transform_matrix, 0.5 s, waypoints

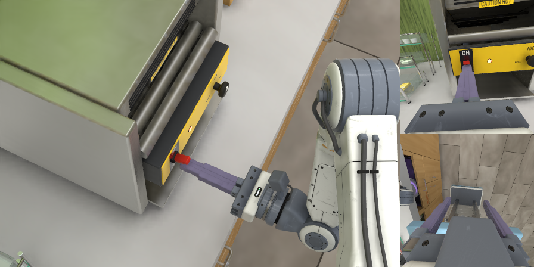R 542 15 1154, 0 0 -100, 0 -100 0, 80. L 480 531 1023, 0 100 0, 100 0 0, 0. Camera 112 362 1948, 42 17 -89, 43 -90 3
right matrix: 1.000 0.000 0.000 0.542 0.000 -1.000 0.000 0.015 0.000 0.000 -1.000 1.154; gripper: 0.080
left matrix: 0.001 1.000 0.002 0.480 -0.002 -0.002 1.000 0.531 1.000 -0.001 0.002 1.023; gripper: 0.000

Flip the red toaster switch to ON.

left matrix: 0.001 1.000 0.003 0.480 -0.002 -0.003 1.000 0.479 1.000 -0.001 0.002 1.012; gripper: 0.071
